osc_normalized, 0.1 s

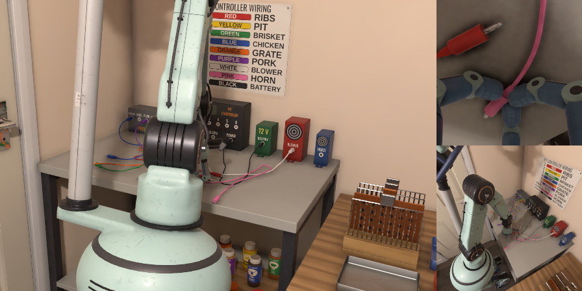R 254 101 -1, 0 0 -100, -95 -31 0, 6, tips 0 -15 132, 4 5 130, -8 7 129. Base. Camera -882 -491 529, 87 39 -30, 42 -90 4

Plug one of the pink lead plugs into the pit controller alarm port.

[0.000, 0.000, 0.000, 0.000, 0.000, 0.000, 1.00, 0.000, 0.000, 0.000, 0.000, 0.000, 0.000, 0.000, 0.000, 0.000, 0.000, 0.000, 0.000]
